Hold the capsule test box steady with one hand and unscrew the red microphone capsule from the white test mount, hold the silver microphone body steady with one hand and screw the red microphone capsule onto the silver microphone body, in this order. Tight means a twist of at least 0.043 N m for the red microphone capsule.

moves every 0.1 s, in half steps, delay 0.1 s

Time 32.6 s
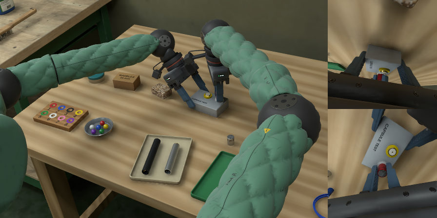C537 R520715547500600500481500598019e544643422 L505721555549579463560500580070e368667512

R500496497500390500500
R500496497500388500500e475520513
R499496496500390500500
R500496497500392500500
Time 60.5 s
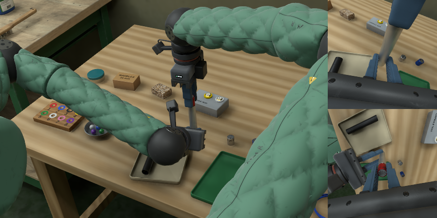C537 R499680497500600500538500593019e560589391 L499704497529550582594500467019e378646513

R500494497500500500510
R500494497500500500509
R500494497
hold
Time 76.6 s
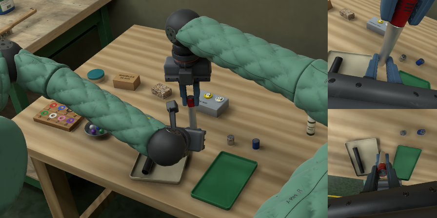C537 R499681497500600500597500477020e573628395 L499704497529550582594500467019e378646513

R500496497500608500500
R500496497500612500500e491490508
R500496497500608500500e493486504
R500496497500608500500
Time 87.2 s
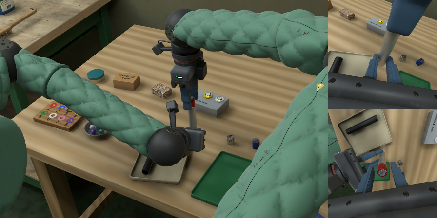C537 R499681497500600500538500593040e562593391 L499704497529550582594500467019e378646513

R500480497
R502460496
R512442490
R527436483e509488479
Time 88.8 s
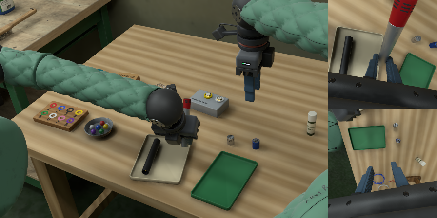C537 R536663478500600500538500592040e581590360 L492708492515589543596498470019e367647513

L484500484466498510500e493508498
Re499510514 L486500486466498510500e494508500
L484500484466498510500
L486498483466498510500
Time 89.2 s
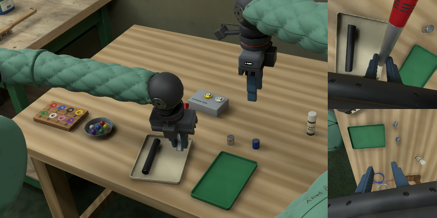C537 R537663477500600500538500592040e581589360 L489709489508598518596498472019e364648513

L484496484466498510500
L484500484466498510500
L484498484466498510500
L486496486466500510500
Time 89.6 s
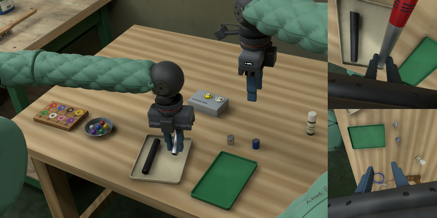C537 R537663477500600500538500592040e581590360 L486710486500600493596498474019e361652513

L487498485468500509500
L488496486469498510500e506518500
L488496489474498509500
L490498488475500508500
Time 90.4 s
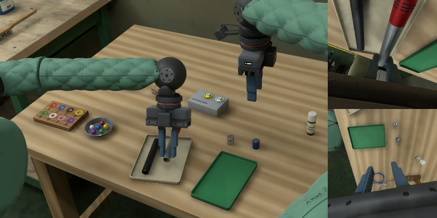C537 R537663477500600500538500592040e581590360 L481712482489589455597499476019e360660512

L500532497e510516499
L500526497
L502518499
L502512499
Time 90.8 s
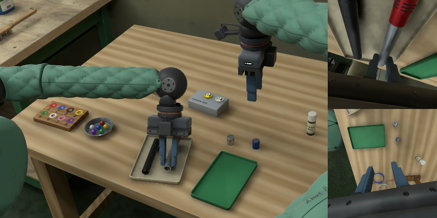C537 R537663478500600500538500592040e581590360 L480720481489587452597499476019e360663512

L502504499
hold
hold
L499498498500500500519
hold
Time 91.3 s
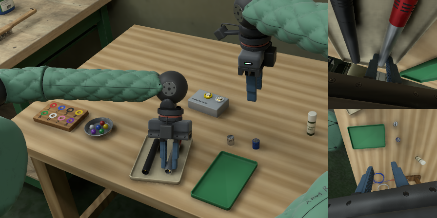C537 R537663477500600500538500592040e581590360 L480722481489587452597499476019e361664512

L500498497
hold
L500486497
L500466497
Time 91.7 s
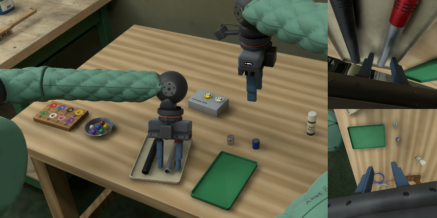C537 R537663478500600500538500592040e581590360 L480722481489587452597499476038e360664512

L499444498
L493426501e503468503
L477420506
L454422520
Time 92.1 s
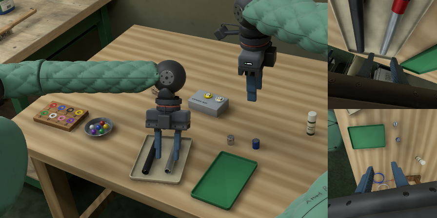C537 R537663478500600500538500592040e581590360 L480714482489587452597499476038e359660512

L436436530
L427450535e443482491
L432462531e447486490
Re499506514 L444468526e458490491
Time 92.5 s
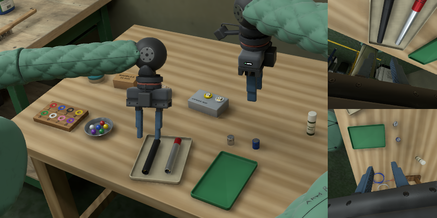C537 R537663477500600500538500592040e581590360 L467698488489587452597499476038e347654510

L457474520
R502498496 L468480514
L479484510
hold
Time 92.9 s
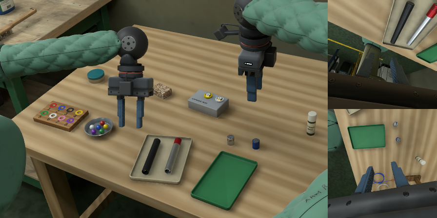C537 R537663477500600500538500592040e582589360 L457693493489587452597499476038e337651508

L497498497
hold
hold
hold
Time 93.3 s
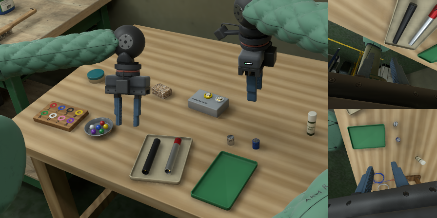C537 R537663477500600500538500592040e581589360 L456692494489587452597499476038e336651508

hold
hold
R500498497
hold
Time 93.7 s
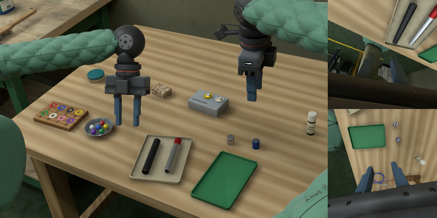C537 R537663477500600500538500592040e581589360 L456692494489587452597499476038e336651508

hold
hold
hold
hold
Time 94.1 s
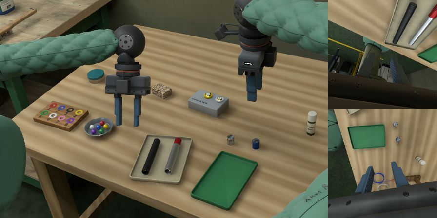C537 R537663477500600500538500592040e581589360 L456692494489587452597499476038e336651508

done
